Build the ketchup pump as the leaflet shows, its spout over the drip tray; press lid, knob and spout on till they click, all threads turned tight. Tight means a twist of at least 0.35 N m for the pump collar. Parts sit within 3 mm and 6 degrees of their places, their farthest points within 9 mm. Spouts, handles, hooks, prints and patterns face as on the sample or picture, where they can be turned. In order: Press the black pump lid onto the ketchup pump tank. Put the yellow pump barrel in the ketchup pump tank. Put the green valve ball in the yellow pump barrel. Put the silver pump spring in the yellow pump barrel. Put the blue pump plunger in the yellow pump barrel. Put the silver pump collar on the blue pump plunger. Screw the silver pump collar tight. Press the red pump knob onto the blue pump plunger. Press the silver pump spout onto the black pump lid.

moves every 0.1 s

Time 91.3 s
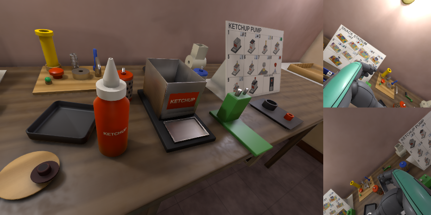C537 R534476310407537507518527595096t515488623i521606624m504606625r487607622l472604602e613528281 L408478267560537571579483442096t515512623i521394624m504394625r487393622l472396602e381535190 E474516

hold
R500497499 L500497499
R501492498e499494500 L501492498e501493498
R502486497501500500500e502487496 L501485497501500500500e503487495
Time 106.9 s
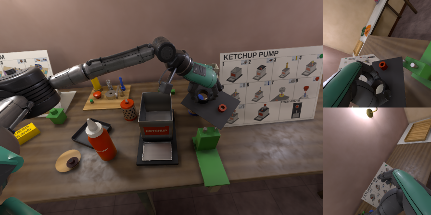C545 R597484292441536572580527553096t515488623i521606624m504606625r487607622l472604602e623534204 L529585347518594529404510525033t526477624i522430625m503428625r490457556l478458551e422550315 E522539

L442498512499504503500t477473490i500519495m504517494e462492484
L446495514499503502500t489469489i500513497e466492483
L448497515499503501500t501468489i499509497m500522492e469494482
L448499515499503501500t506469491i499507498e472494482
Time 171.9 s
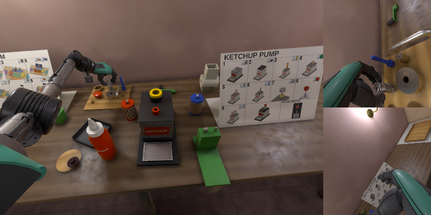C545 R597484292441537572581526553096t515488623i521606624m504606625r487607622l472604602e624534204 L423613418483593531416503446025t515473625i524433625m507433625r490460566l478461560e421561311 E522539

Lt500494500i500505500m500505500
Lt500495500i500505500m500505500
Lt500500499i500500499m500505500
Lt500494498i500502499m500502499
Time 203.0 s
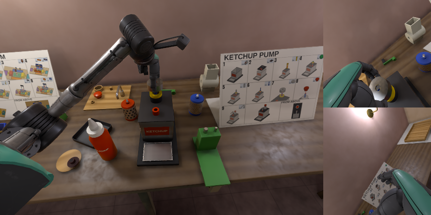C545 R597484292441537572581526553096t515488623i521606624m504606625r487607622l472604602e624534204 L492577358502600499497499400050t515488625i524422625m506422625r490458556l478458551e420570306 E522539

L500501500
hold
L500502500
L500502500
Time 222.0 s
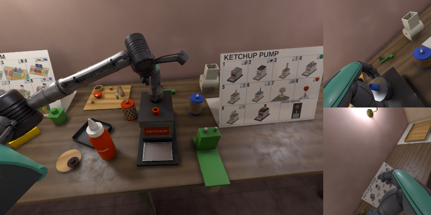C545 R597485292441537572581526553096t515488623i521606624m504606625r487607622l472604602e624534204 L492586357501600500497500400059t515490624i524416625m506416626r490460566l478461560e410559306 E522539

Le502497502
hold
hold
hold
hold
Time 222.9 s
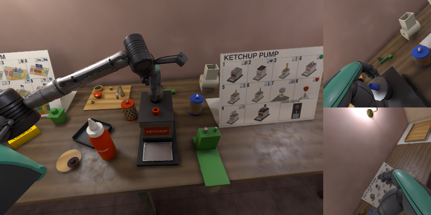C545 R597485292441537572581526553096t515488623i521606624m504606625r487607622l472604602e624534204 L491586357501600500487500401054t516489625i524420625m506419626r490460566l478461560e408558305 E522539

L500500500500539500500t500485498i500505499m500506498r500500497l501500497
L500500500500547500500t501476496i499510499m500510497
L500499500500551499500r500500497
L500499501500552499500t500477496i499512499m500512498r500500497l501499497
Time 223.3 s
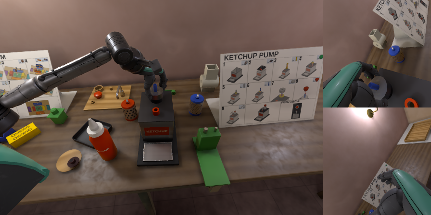C545 R597484292441537572581526553096t515488623i521606624m504606625r487607622l472604602e624534204 L492586357499600499430499428051t516486624i524420625m506420625r490460563l479461557e401554301 E522539

L500499501500552499500t500479497
L500499501500552499500t500481497i499511499m500511498r500500497
L500500500500552499500t499482497i499509499m500510498r500500497l500500498
L500500500500552499500t499485498i499507499m500508499l500500498
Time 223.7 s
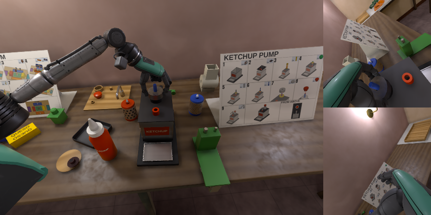C545 R597485292441537572581526553096t515488623i521606624m504606625r487607622l472604602e624534204 L491586357499600500401499486051t516486624i524421625m506420625r490460560l479460554e407556305 E522539

L501500500499552500500t499487498m500507498r500499497l500500498
L501500500499551500500t499488499i499506500m500507499l500499498
L501500500500546500500
L500500499500539500500r499499499e533490516
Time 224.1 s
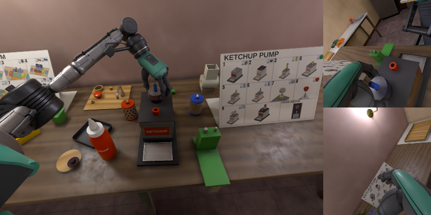C545 R597485292441537572581526553096t515488623i521606624m504606625r487607622l472604602e624534204 L491586357500600500422500562052t516487624i524420626m506420625r490459557l479459552e423557313 E522539

L500500499500524500500t499487498l500499499
Lt499486498i500506499r500498499
hold
hold
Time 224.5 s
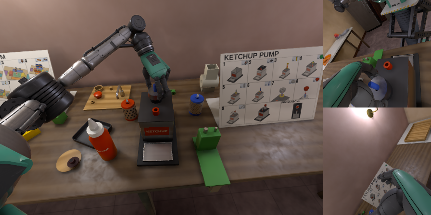C545 R597484292441537572581526553096t515488623i521606624m504606625r487607622l472604602e624534204 L491586357500600500437500577051t515487624i524421625m506421625r490458556l478458551e428555316 E522539

L501500500500498501500t500493500i499503500m500503500
L501500500500495501500t501500500i499500500m500501500r500501500
L500500501500489500500t500501500i500499500m500499500
L500500501500481500500t500501500i500498500m500498500
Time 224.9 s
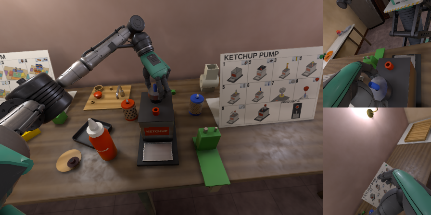C545 R597484292441537572581526553096t515488623i521606624m504606625r487607622l472604602e624534204 L491586357499600500431499572054t516489624i524420626m507420626r490458556l478458551e427555315 E522539

L500500501500467500500t500502500i500497500m500497500
L499500500500456500500t500502500i500497500
L499500500500450500500m500498500
L499499500500449500500r500502502l501502502
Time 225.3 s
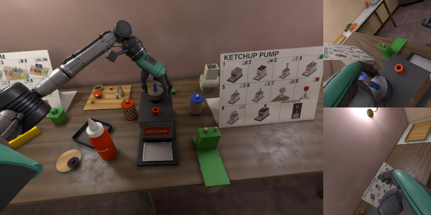C545 R597484292441537572581526553096t515488623i521606624m504606625r487607622l472604602e624534204 L492587357498600499402499521059t515491624i524417626m507417626r490458556l478458551e413557308 E522539

L500499500501449499500t500499500r500501506l500502505e464490479
L500499500501449499500r500501505l500501504
L500499499500449500500l500501506
L500499499500449500500r499499504
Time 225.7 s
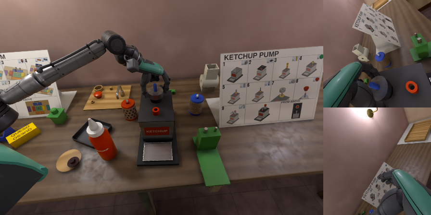C545 R597484292441537572581526553096t515488623i521606624m504606625r487607622l472604602e624534204 L491586357499600499414499450059t515490624i524417625m507416626r491460561l478460556e401553301 E522539

L500500500500449500500l501501504
L500500500500449500500r500499503
L500499501500449500500r500500502
L500499501501452500500
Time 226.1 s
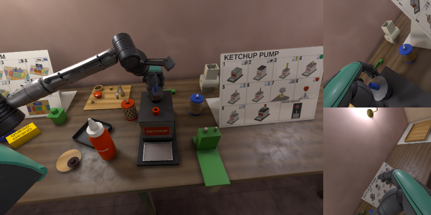C545 R597484292441537572581526553096t515488623i521606624m504606625r487607622l472604602e624534204 L491586357501600499470499405059t515490624i524417625m507416626r490459565l479461560e405556304 E522539

L500499500501469500500
L500500499500488501500
hold
hold
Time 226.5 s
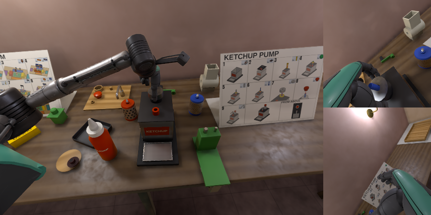C545 R597484292441537572581526553096t515488623i521606624m504606625r487607622l472604602e624534204 L491586357501600500497500400059t515490624i524417625m507416626r490459566l479461560e410558307 E522539

L500500500499501500500t500497500i500503500m500503500
L500500500499504500500t500495500i500505500m500505500
L500500500500516500500
L500500500500528500500t500497500i499500500m500501499
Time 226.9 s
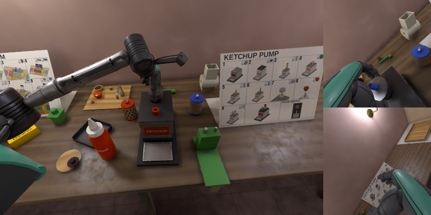C545 R597484292441537572581526553096t515488623i521606624m504606625r487607622l472604602e624534204 L492586357501600499487500401054t515489625i524420626m507420626r490459566l479461560e408557305 E522539

L499500500500540500500t500488499i499503500m500504499r500500498l500499498
L500500500500548500500t501479497i499508499m499508498r500500497l501500497
L500500500500551500500t501477496i500511498m499510497l501500497
L500500501500551499500t500476496i499513498m500512497r500500497l501500497
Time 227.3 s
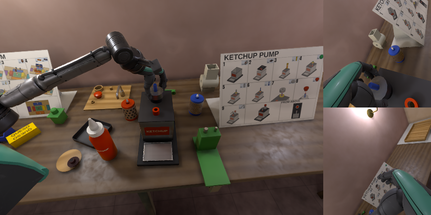C545 R597484292441537572581526553096t515488623i521606624m504606625r487607622l472604602e624534204 L492586357499600499430499429051t516486624i523420625m506420625r490459563l479461557e401554301 E522539

L500500501500551499500t500478496r500500497
L500499500500552499500t499479497i499511499m500511498l500500498
L500500500499552499500t499480497i499510499m500510498r500500497l500500498e524505517
L500500500499552499500t499482497l500500498
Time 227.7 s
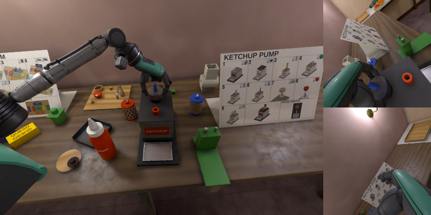C545 R597484292441537572581526553096t515488623i521606624m504606625r487607622l472604602e624534204 L491586357499600500400499495051t516486624i524420625m506420625r490460560l479461554e406555305 E522539

L500500500500552499500t499483497i500509499m500509498r500499497l500499498
L500500500500551500500t499484498m500508499l500499498
L500500499499547500500t499485498i499508499
L500500499499540500500r500499499l500499499
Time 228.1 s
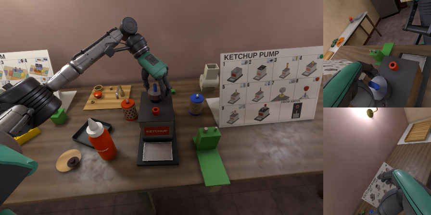C545 R597484292441537572581526553096t515488623i521606624m504606625r487607622l472604602e624534204 L491586357499600501422499562051t515487624i524420625m506420625r490459557l479460552e423556314 E522539

L500499499500524500500t500486498
L500499499500509500500l500499499
Lr499499499l500499499
hold
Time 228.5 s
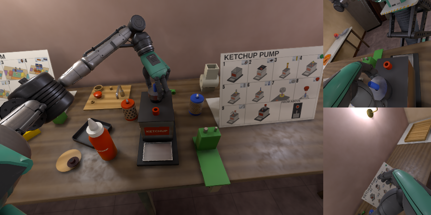C545 R597484292441537572581526553096t515488623i521606624m504606625r487607622l472604602e624534204 L491586357499600501437499577052t515487624i523420625m506420625r490458556l478459551e428555316 E522539

hold
hold
L500500500500498500500t500492500i500504500m500504500
L501500500500495500500t500499500i500499500m500500501
L501500500500489500500t500501500m500499500
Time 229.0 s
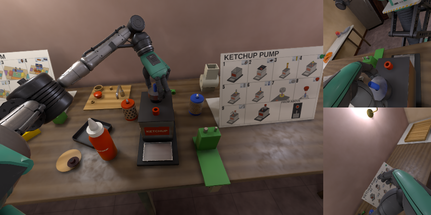C545 R597484292441537572581526553096t515488623i521606624m504606625r487607622l472604602e624534204 L491586357499600501433499574054t515489624i524420625m506420626r490457556l478458551e428555315 E522539

L500500501499481500500t500501500i500498500m500498500
L500500501499468500500t500502500i500498500m500498499e471502488
L499500500500456501500i500497500m500498500
L499500499500450500500m500498500r500500501l500500501
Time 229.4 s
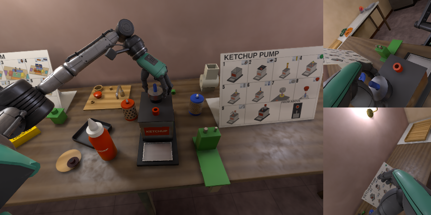C545 R597484292441537572581526553096t515488623i521606624m504606625r487607622l472604602e624534204 L491587357498600499405498531058t514490624i524417625m507417626r490457556l478458551e417556311 E522539

L499499499501449500500i500499500r500501502
L500499500501449500500t501500500r500502506l501502505
L500499500500449499500r500501504l501501503
L500500500500449499500l501502505
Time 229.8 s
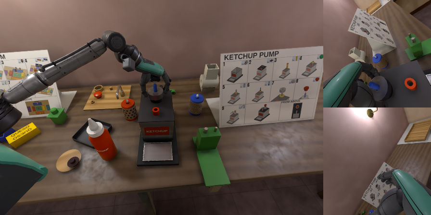C545 R597484292441537572581526553096t515488623i521606624m504606625r487607622l472604602e624534204 L491587357499600499409499458059t515491624i524416625m507416626r490459561l478460555e403554302 E522539

L500499500500449500500r500500502l501501504
L500499500500449500500
L501499500500449500500r500500502l500500502
L501500500500448500500r500500502l500500502e521509514
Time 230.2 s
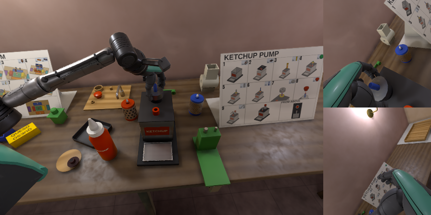C545 R597484292441537572581526553096t515488623i521606624m504606625r487607622l472604602e624534204 L492586357501600499461499408059t515491624i524416625m507416626r490459563l478461558e403554302 E522539

L500500500501451500500r500500502
L500499501501469501500r500500502
hold
L499500500499498501500r500501501
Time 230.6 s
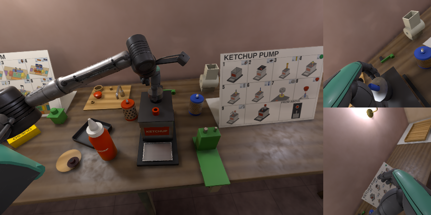C545 R597485292441537572581526553096t515488623i521606624m504606625r487607622l472604602e624534204 L492586357501600500497500400059t515491624i524416625m507416626r490459565l478461560e410557307 E522539

Lt500499500
Lt500497500i500503500m500503499
L500500499500502500500t500495500i500505500m500505499
L500500499500505500500t500499500i500501500m500502500
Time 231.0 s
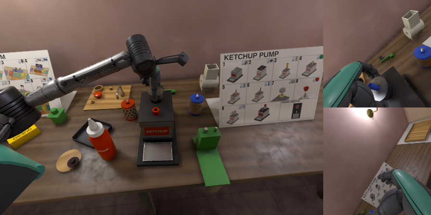C545 R597485292441537572581526553096t515488623i521606624m504606625r487607622l472604602e624534204 L491586357501600500496500400055t515489624i524420625m506419625r490460566l478461560e410557307 E522539

L500500500500516500500t500494500i500501500m500501500l500500499
L500500500500528500500t500485499i499505500m500505499r500500497l501500497
L499500500500539500500t501477497i499510499m500509498
L499500500500547500500t501478496i499510499m500509498r500500497
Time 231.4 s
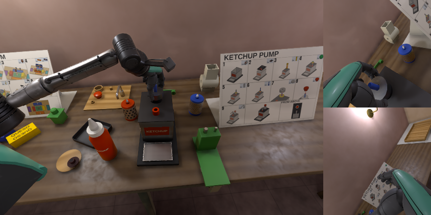C545 R597484292441537572581526553096t515488623i521606624m504606625r487607622l472604602e624534204 L492587357500600499453499412051t516486624i524420625m506420625r490460563l479461557e404555303 E522539

L499500501500551500500t501476495i499513498m499512497r500500497l501500497
L500500501500552499500t500478496
L500500501499552499500t499480497i499512499m500511498r500500497
L500500501499552499500t499482497i499510499m500510499r500499497l500500498
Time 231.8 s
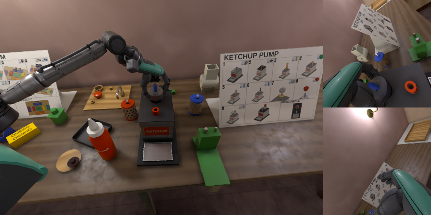C545 R597484292441537572581526553096t515488623i521606624m504606625r487607622l472604602e624534204 L491587357499600499405499468051t516486624i524420625m506420625r490460560l479461555e402553302 E522539

L500500501500552499500t499483498i499509499m501508499l500500498
L500500500500552499500t498485498i499508499m500507499r500499497l500499498
L500500500500552500500t498487498i499507499r500499498e537501522
L500500500500551500500t498488499m500506499l500499499
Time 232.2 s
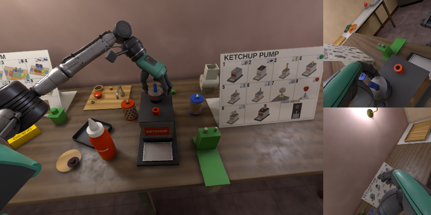C545 R597484292441537572581526553096t515488623i521606624m504606625r487607622l472604602e624534204 L491587357499600500409499541051t516486624i524420625m506420625r490459557l479460552e414556309 E522539

L500500500500547500500r500499499l500499499
L500500500499540500500r500499499
L500500500499524500500t499485498m500507499l500499499
Lt500484498i500508500m500508499r499499499
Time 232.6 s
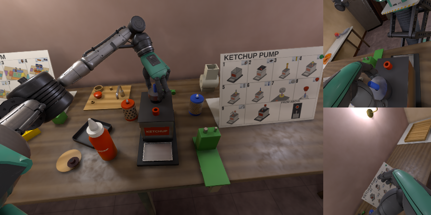C545 R597485292441537572581526553096t515488623i521606624m504606625r487607622l472604602e624534204 L491587357499600500436499577052t515487625i524420625m506420625r490458556l478459551e428554316 E522539

Lm500508498r499499499
hold
Lt500488499i499506499m500506499
L500500500500498500500t500496500i499502500m500502500
L500500500500495500500t500501500i500499500m500499500
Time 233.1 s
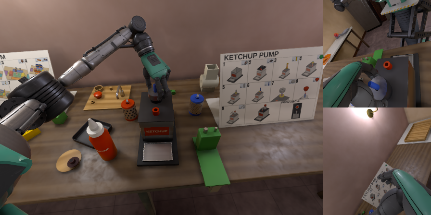C545 R597485292441537572581526553096t515488623i521606624m504606625r487607622l472604602e624534204 L491587357499600500436499577052t515487625i524420626m506420625r490457556l478458551e428554316 E522539

L500500500500489500500t500501500i500498500m500498500
L500500500500481500500t500502500i500498500m500498500
L500500500500468500500t500502500i500497500m500497500
L500500500500456500500e460501482
